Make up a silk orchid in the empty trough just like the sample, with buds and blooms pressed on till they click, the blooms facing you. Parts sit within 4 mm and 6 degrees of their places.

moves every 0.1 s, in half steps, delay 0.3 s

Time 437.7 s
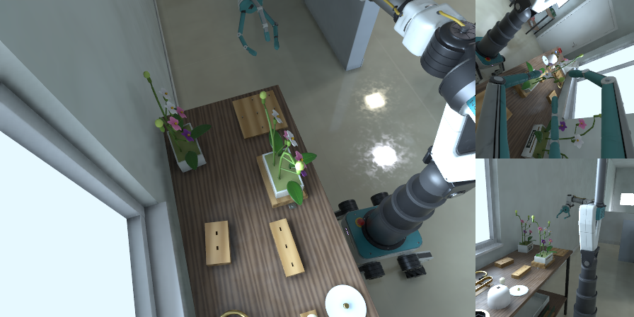C561 R506674442527530409423450461070t500459700i535521700m464521700e575646482

Re491494495
Re492496497
Re492496497
Re493498497
Re493498497
Re493498497
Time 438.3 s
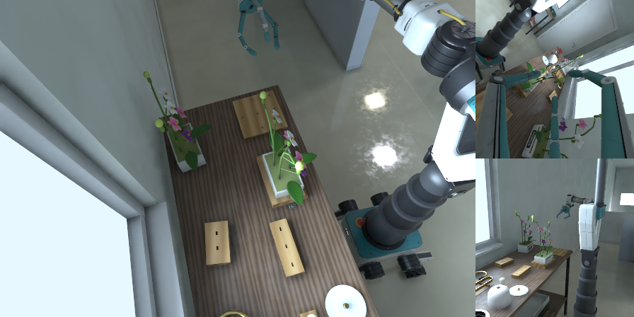C561 R506674442527530409423451461070t500459700i535521700m464521700e575645481

Re492498497
Re492498497
Re492498497
Re492498497
Re492498497
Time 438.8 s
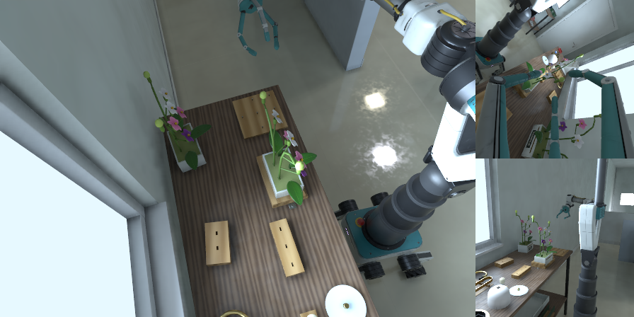C561 R506674442527531409423451461070t500459700i535521700m464521700e575645481

Re492498497
Re492498497
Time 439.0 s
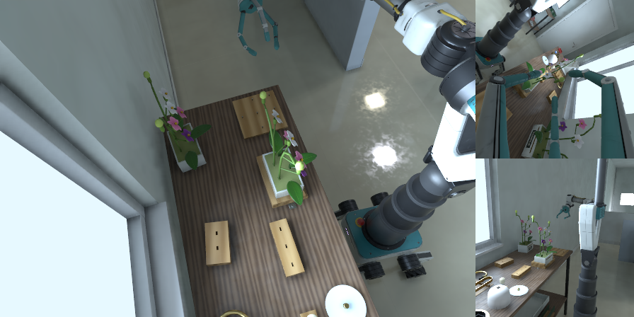C561 R506674442527531409423451461070t500459700i535521700m464521700e575645481

Re492498497
Re492498497
Re491498495
Re491498495
Re491498495
R504496497
Re492498497
Re492496497
Re492496497
Re492496497
Re492498497
Re492498497
Re492498497
Re492498497
Re492498497
done
